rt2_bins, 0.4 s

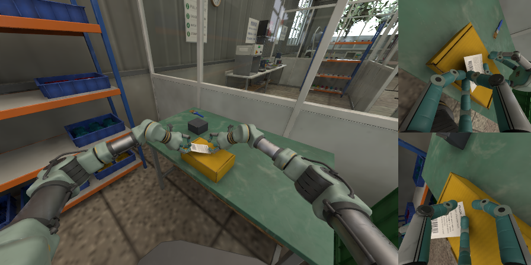R 710 61 97, 41 63 -66, -36 -56 -75, 33, tips 0 -24 146, 21 12 146, -22 13 147. L 643 181 116, 53 -48 -70, 52 -47 72, 4, tips 0 12 145, 8 -1 145, -10 -3 147. Base. Camera 112 19 561, 83 16 -54, 19 -98 0

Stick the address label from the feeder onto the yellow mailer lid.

0 116 136 142 128 128 128 180 128 128 128 127 127 128 129 128 128 131 133 129 127 128 124 253 128 128 128 128 128 128 129 128 128 128 128 128
